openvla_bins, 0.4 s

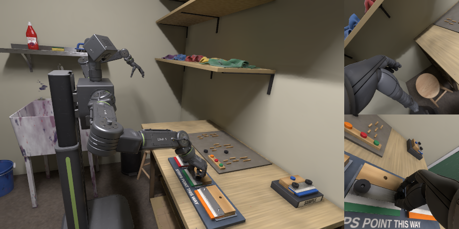R 113 273 805, -5 95 31, 100 7 -5, 8, tips 8 25 105, 18 53 105, 5 38 58, -8 35 52, -18 34 47. L -287 -314 1507, -6 95 31, -92 7 -39, 81, tips 13 10 103, 18 -89 104, 3 -90 105, -11 -90 102, -24 -88 86. Base. Camera 559, 6 -95 -31

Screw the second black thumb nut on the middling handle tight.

128 128 128 128 128 128 13 127 115 131 126 141 131 128 128 128 128 128 128 128 128 128 128 128 128 128 128 128 255 128 128 128 128 128 128 128 128 128 128 128 128 128 128 128 128 128 128
